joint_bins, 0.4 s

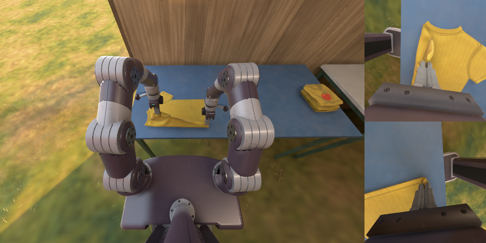R joints -3 35 26 93 1 41 -88, 406 -165 54, -25 0 -97, -97 0 25, 4. L joints -4 29 22 90 1 47 -86, 447 155 121, -15 0 -99, 99 1 -15, 4. Torso joints 696. Base. Head 0 60. Camera 10 0 755, 50 0 -87, 0 -100 0

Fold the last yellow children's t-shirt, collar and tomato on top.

129 144 122 112 128 147 127 9 129 160 120 96 128 145 127 15 128 128 128 128 128 128
